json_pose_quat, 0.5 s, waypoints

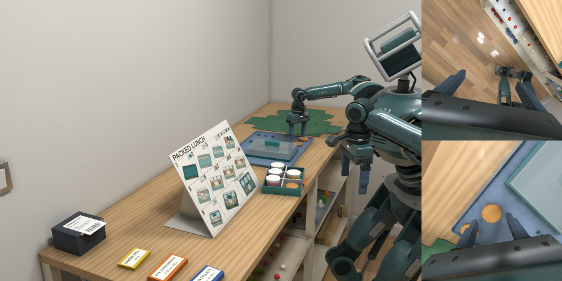R 234 -543 55, 0 -1 -100, 93 37 -1, 61. L 337 327 220, 0 0 -100, 0 -100 0, 110. Base. Camera 841 1389 751, -8 -94 -34, -99 10 -3
{"right": {"position": [0.234, -0.543, 0.055], "rotation": [0.002, 0.560, 0.828, -0.007], "gripper": 0.061}, "left": {"position": [0.337, 0.327, 0.220], "rotation": [0.002, 1.000, 0.000, 0.001], "gripper": 0.110}, "base": [0.000, 0.000, 0.000]}

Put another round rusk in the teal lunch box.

{"right": {"position": [0.234, -0.542, 0.023]}}
